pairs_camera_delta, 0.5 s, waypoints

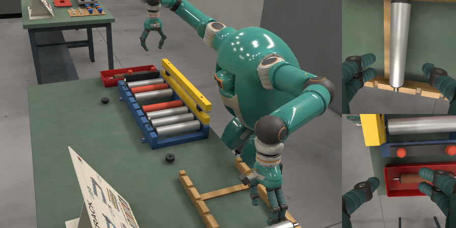R -89 -334 1697, -3 86 52, -93 17 -33, 55, tips 0 -36 145, 12 35 146, -12 36 147. L 249 255 913, 4 93 38, -36 -34 87, 66, tips 0 42 146, 12 -40 146, -12 -41 146. Base. Camera 796, 3 -86 -51

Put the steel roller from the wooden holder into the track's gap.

R: position x=+0 y=+0 z=+0 grip=+1 thumb thumb_x=+0 thumb_y=+0 thumb_z=+0 index index_x=+0 index_y=+1 index_z=+0 middle middle_x=+0 middle_y=+0 middle_z=+0 | L: position x=+2 y=+28 z=+11 rotation rx=-0.3 ry=+0.2 rz=+0.1 grip=-11 thumb thumb_x=+0 thumb_y=-5 thumb_z=+0 index index_x=+0 index_y=+5 index_z=+0 middle middle_x=+0 middle_y=+5 middle_z=+0 | base forward=+0 left=+0 turn_left=+0.0
